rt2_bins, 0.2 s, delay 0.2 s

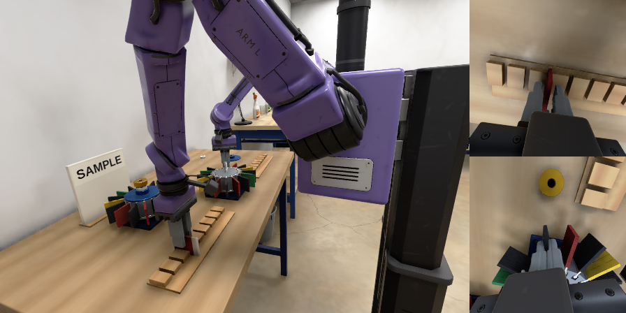R 492 -131 926, 0 0 -100, -86 -51 0, 5. L 368 288 899, -1 0 -100, 13 -99 0, 19. Base. Camera 13 627 1231, 48 -83 -29, -88 -48 -7

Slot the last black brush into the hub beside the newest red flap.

0 127 128 128 128 128 128 204 128 128 128 128 128 128 255 128 128 128
